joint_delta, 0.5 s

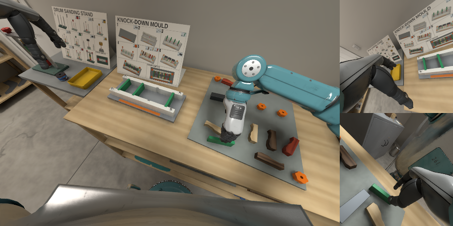R joints 81 43 -74 111 115 -103 -96, 348 -178 908, 0 1 -100, -98 21 0, 13, tips 15 27 124, 15 67 126, 7 44 74. L joints 79 62 -25 119 67 -115 49, 466 365 1121, 0 0 -100, -97 -25 0, 96, tips 15 12 123, 21 -106 124, 4 -106 125. Torso joints 248. Base. Camera 164 5 1291, 57 4 -82, 7 -100 0

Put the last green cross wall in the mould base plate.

R497510486509494501480499t500500500i500500500m500500500 L499500500500499501500500 B500500500
